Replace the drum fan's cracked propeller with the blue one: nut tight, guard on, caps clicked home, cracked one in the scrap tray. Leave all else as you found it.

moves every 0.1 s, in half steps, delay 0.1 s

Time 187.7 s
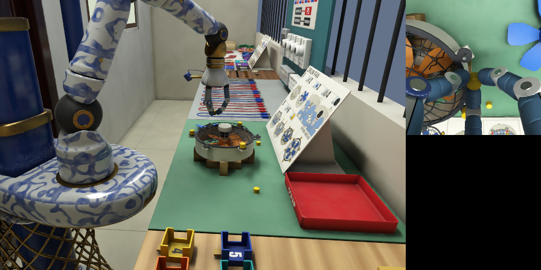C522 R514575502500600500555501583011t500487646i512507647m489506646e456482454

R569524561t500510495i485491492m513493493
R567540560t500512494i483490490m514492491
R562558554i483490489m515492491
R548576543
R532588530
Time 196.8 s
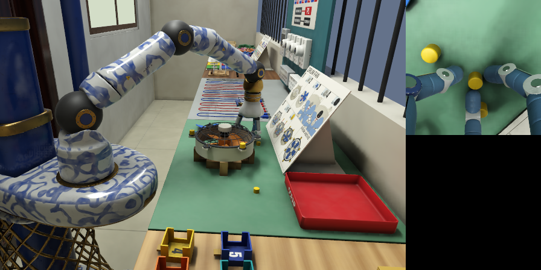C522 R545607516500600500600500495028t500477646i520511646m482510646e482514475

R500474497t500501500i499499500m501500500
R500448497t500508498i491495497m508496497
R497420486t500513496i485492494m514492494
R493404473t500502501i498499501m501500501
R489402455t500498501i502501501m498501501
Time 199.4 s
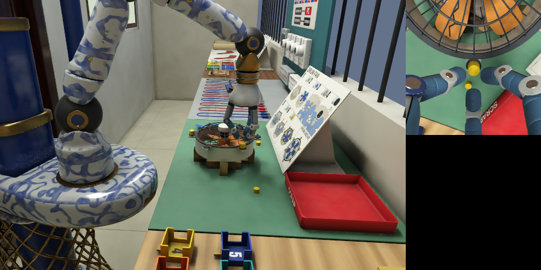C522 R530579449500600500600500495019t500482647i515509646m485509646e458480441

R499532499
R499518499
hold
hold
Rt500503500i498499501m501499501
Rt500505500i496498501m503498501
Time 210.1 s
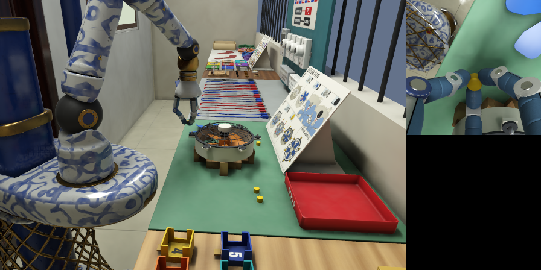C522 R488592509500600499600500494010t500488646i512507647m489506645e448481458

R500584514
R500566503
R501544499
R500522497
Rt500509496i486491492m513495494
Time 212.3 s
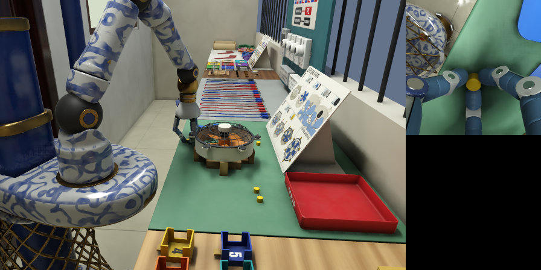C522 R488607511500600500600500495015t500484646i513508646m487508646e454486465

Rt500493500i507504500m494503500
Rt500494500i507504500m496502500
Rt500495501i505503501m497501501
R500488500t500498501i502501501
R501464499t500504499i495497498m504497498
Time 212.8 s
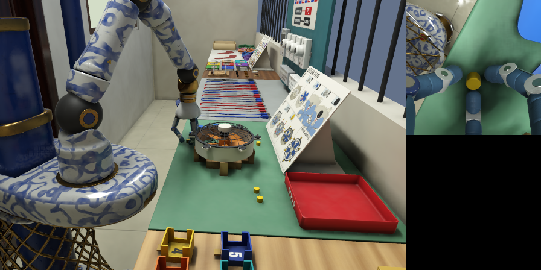C522 R488607511500600500600500495030t500477647i520512646m482510646e454485465

R504436496500494500500t500503499i496497498m504498498
R507412490500486500500t500498499i501500499m499501499
R516402479500480500500t500491501i508505502m491506502
R526402469500476500500t500490501i510506502m489507502
R537410455499476501500
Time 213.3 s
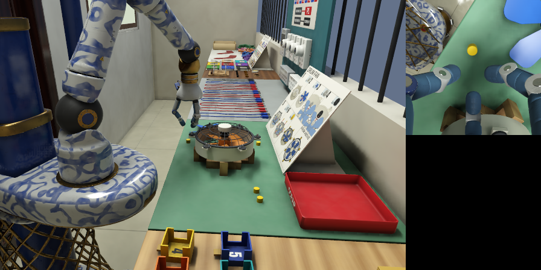C522 R491585507501600501600499508037t500472646i523513646m478513646e446479453

R546420444499476501500
R554428433499476501500m498501500
R560440427497476500500
R566454421497476500500
R567468420500478500500
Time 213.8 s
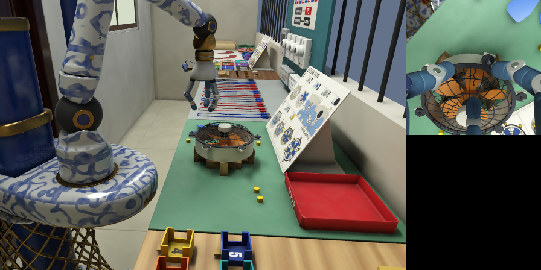C522 R505567489500600500596500530046t500469647i527515647m473516647e443476444

R564484420500478500500
R560504427499480499500
R543522447497484500500
R524536471497490500500
R509534489499494499500
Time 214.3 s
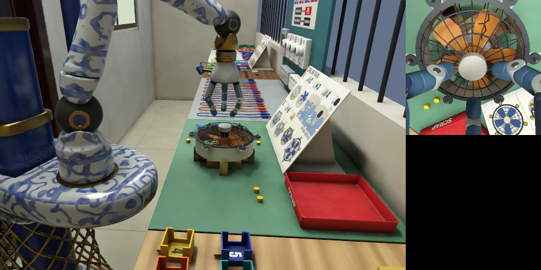C522 R518569473499600500590500544046t500469647i527515647m473516647e449477442

R503518497
hold
hold
hold
hold
R497518500
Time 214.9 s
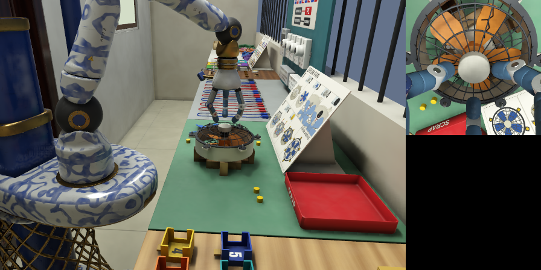C522 R519572473500600500589500545046t500469647i527515647m473516647e450477442

R497534500500502500500
R500534500
R500524500
R499514499
hold
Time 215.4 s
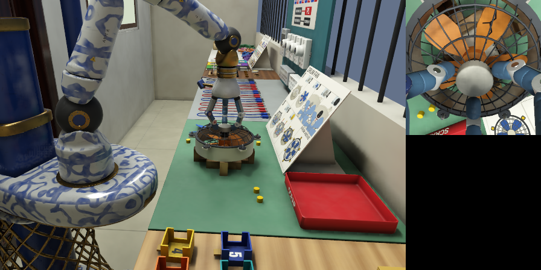C522 R518579473500600500590500545046t500469647i527515647m473516647e452478443

R500500500
Rt500503500i497498500m503498500
Rt500505500i495497500m504497500
Rt500505500m504497500
Rt500505500i495497500m505497500
Rt500505500i500500499m501500500
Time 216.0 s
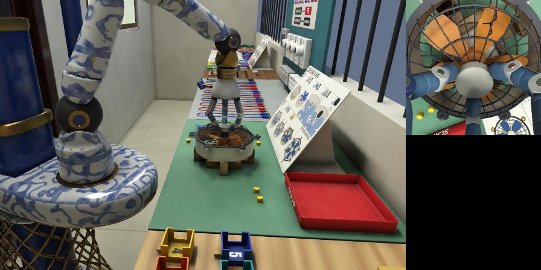C522 R518579473500600500590500545038t500475647i524514647m476514647e452478443

Rt500503499i495497498m505497498
Rt500509496i487493494m513493494
Rt500514493i479488490m520488490
Rt500516493i478488489m521488489
hold
Rt500515494
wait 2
R500480500
R500462497
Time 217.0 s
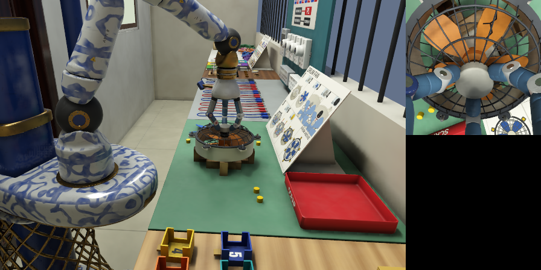C522 R518579473500600500590500545035t500476646i522513646m477513646e452478443

R493448484
R488444465
R477454433
R467470409
R460484396
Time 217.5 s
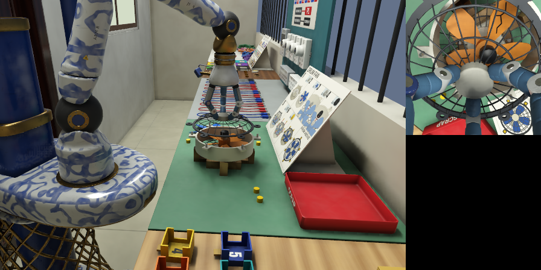C522 R515566463501600500589499545035t500476646i522513646m477513646e440474437

R460494394
R460502391
R460508391
R461516395
R463524399
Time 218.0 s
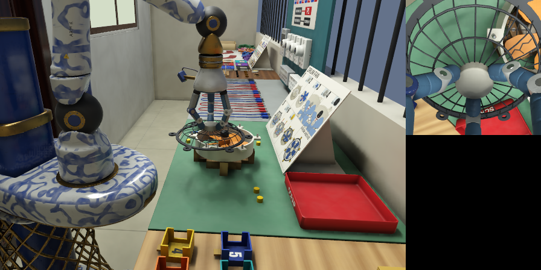C522 R504566435501600501589499545035t500476646i522513646m477513646e427473431

R468538416
R477552436
R489576466499500501500
R497594489
R500602500
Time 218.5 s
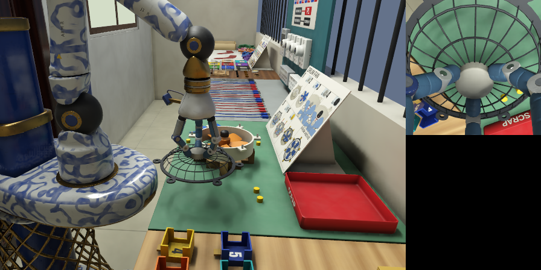C522 R498581418500600501589500545035t500476646i522513646m477513646e433473430

R499596501
R499578501
R500554500
R500526500
hold
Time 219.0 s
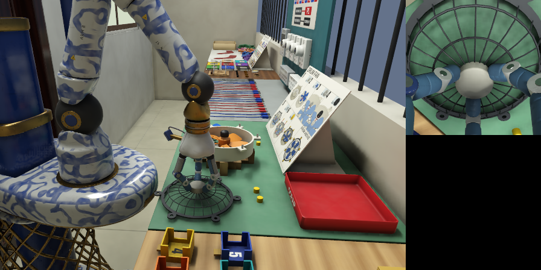C522 R498601418500600500589500545035t500476646i522513646m477513646e447476430

hold
R500500500t500511495i484492493m516492493
Rt500504498i494497498m506497498
Rt500499500i501500500m499500500
Rt500499500i501501500m499501500
Rt500498500i501501500m499501500
Rt500498500i502501500m498501500
Rt500497500i503501500m497501500
Ri503502500m497502500
hold
Rm498501500
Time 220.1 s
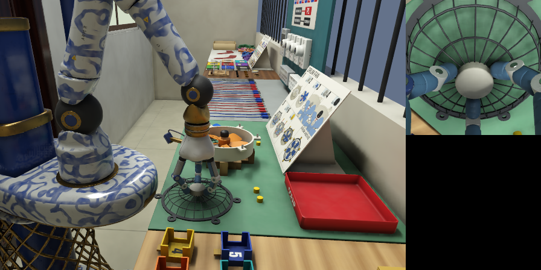C522 R498601418500600500589500545045t500471646i527515646m473515646e447476430

R500498500500502500500
R501478501500510500500
R501456504500522500500t500502500i498499500m502499500
R505440517500550500500t500504500i496498500m504498500
R511438531500578500500
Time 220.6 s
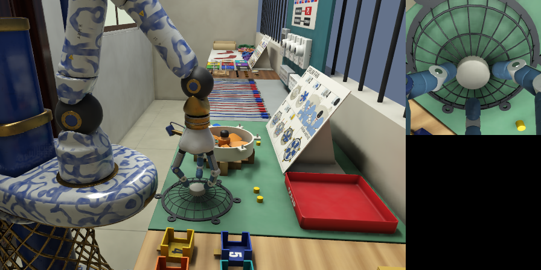C522 R499593420500600500596500527043t500473646i526515646m474515646e440474431

R517442545501594501500t500503500i496498500m504498500
R519450554501596501500i496498500m504498500
R522456560501598501500t500502499i497498499m503499499
R523460564500598500500t500507498i491495497m509495497
R525464565500596500500t500501500i498499500m502499500
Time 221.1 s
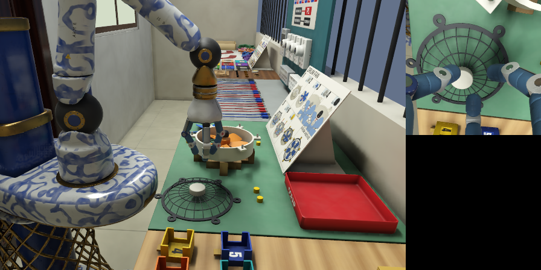C522 R504580434500600500583500444031t500477645i520512646m480512645e435473432

R525468568501598499500t500505498i492495497m508495497
R523472567503596500500t500497502i503502502m497502502
R525474568503598500500
R526476570500596500500t500496502i505503502
R526480572500598500500m498501501
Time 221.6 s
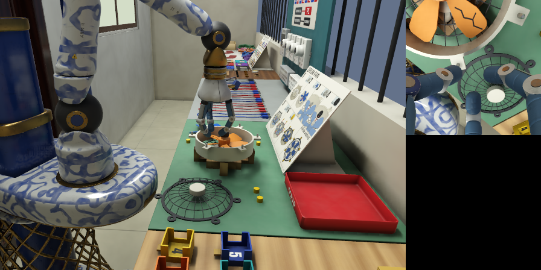C522 R511573452500600500510500400030t500477647i519512646m480512646e439474436

R526484572501598499500
R526488572501596499500e528508531
R525498568503594500500e529512536
R522512562501586499500
R517526540500564500500
